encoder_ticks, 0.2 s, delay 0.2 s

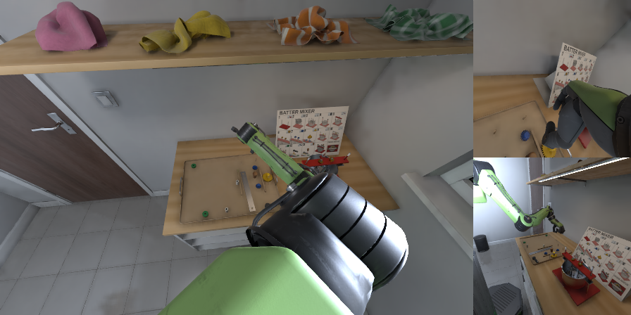R joints 7 37 96 -101 84, 434 -478 180, 0 0 -100, 3 -100 0, 16, tips 17 25 106, 17 68 108, 6 44 74, -10 40 66. Torso joints 859. Base. Head -41 53. Camera 106 -49 806, 46 -40 -79, -65 -76 0
2132,2472,3144,896,3009,16,17,25,106,17,68,108,6,44,74,-10,40,66,859,0,0,2048,1583,2647

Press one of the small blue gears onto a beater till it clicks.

2132,2469,3142,899,3009,16,17,25,106,17,68,108,6,44,74,-10,40,66,810,0,0,2048,1584,2647
